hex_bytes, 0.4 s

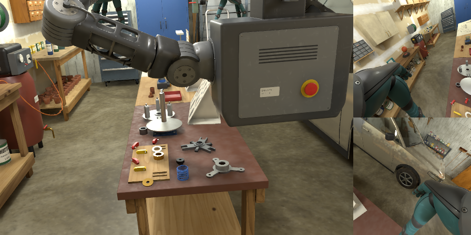R 224 112 1522, -13 99 9, 97 11 20, 96, tips 15 -12 123, 21 106 124, 4 106 125, -13 107 122. L -244 75 1269, -2 99 17, 78 12 -62, 96, tips 15 12 123, 21 -106 124, 4 -106 125, -13 -107 122. Base. Camera 704, -2 34 94, 100 6 0

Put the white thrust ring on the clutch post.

800800800800800800000800800800800800800800800800800800800800800800800800800000800800800800800800800800800800800800DCE7C1893
